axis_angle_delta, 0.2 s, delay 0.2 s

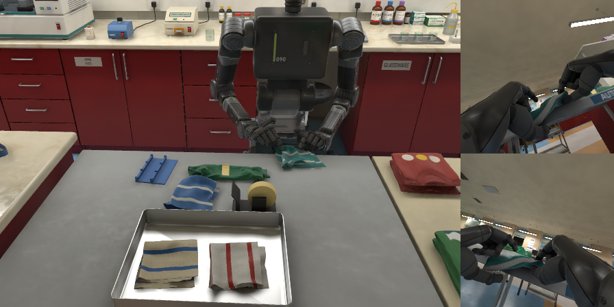R 330 -50 813, 74 52 -41, 49 0 87, 0, tips 16 39 123, 16 55 124, 6 45 63, -10 43 56, -22 42 51. L 329 21 802, 80 -54 -27, -32 0 -95, 37, tips 15 -11 124, 15 -82 125, 6 -43 74, -10 -40 66, -21 -39 59. Base. Camera 1564 -207 1520, -86 -2 -51, -2 100 0

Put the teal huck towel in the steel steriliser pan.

right position: -0.1 0.0 0.0; thumb: 0.1 1.4 -0.5; index: 0.2 -1.3 -0.5; middle: 0.0 0.0 0.1; ring: 0.0 0.0 0.0; little: 0.1 0.0 0.1
left position: 0.5 0.3 1.1; rotation: -0.06 1.00 0.07 1.6; gripper: 3.0; thumb: 0.0 -0.5 0.0; index: 0.0 0.6 0.0; middle: 0.0 0.0 0.1; ring: 0.0 0.0 0.1; little: 0.0 0.1 0.0
base: 0.0 0.0 0.0
